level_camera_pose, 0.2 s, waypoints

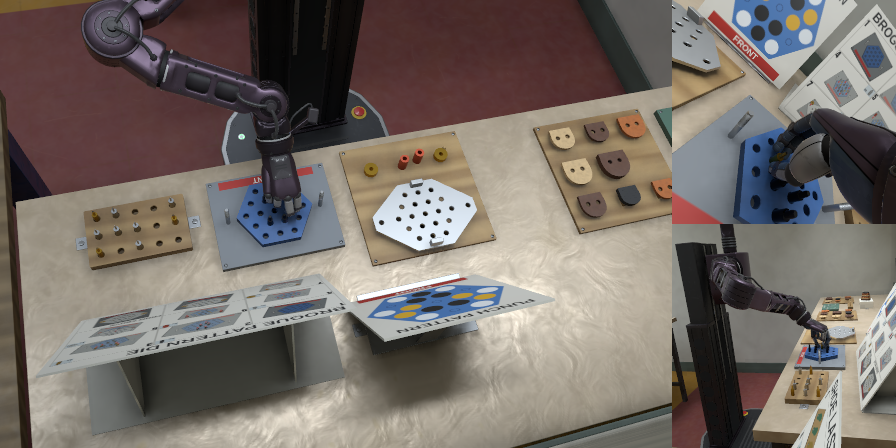R 8 1065 533, 2 100 -8, 26 -9 -96, 11, tips 13 27 104, 20 52 105, 6 50 105, -8 36 48, -18 35 43. Base. Camera 1908, 8 90 42, 100 -9 0
R502766383502600492526491404011t500500500i500500500m500500500r500500500l500500500 B500500500

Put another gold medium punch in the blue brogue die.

Rr500499500
